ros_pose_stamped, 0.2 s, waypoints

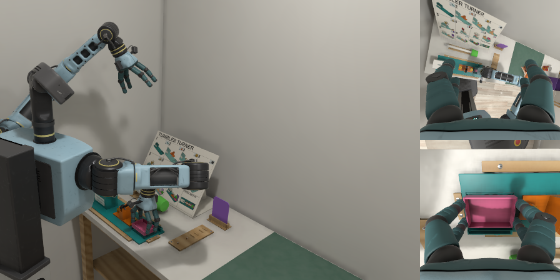R 360 -165 818, -10 3 -99, 30 95 0, 79, tips 19 -47 131, 19 49 131, -19 48 131, -19 -48 131. L 455 -69 1367, 35 -35 -87, -7 -93 36, 112, tips 19 66 131, 19 -66 131, -19 -66 131, -19 66 131. Base. Camera -724 -929 1697, 85 39 -35, 44 -90 7
right_pose: {position: {x: 0.3604, y: -0.1649, z: 0.8177}, orientation: {x: -0.153, y: -0.987, z: -0.008, w: 0.054}}
right_gripper: {position: 0.0795}
right_thumb: {thumb_x: 0.0187, thumb_y: -0.0472, thumb_z: 0.1309}
right_index: {index_x: 0.0186, index_y: 0.0485, index_z: 0.1311}
right_middle: {middle_x: -0.0186, middle_y: 0.0484, middle_z: 0.1313}
right_ring: {ring_x: -0.0186, ring_y: -0.0475, ring_z: 0.1314}
left_pose: {position: {x: 0.4546, y: -0.0686, z: 1.3674}, orientation: {x: 0.966, y: 0.000, z: 0.182, w: 0.184}}
left_gripper: {position: 0.1117}
left_thumb: {thumb_x: 0.0186, thumb_y: 0.0661, thumb_z: 0.1310}
left_index: {index_x: 0.0186, index_y: -0.0661, index_z: 0.1310}
left_middle: {middle_x: -0.0186, middle_y: -0.0661, middle_z: 0.1310}
left_ring: {ring_x: -0.0186, ring_y: 0.0661, ring_z: 0.1310}
base: {forward: 0.0000, left: 0.0000, turn_left: 0.000}

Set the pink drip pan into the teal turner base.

right_pose: {position: {x: 0.3607, y: -0.1648, z: 0.8101}, orientation: {x: -0.153, y: -0.987, z: -0.008, w: 0.054}}
right_gripper: {position: 0.0649}
right_thumb: {thumb_x: 0.0187, thumb_y: -0.0346, thumb_z: 0.1309}
right_index: {index_x: 0.0186, index_y: 0.0290, index_z: 0.1310}
right_middle: {middle_x: -0.0186, middle_y: 0.0299, middle_z: 0.1312}
right_ring: {ring_x: -0.0186, ring_y: -0.0304, ring_z: 0.1312}
left_pose: {position: {x: 0.4547, y: -0.0683, z: 1.3674}, orientation: {x: 0.966, y: 0.000, z: 0.182, w: 0.184}}
base: {forward: 0.0001, left: 0.0001, turn_left: 0.001}
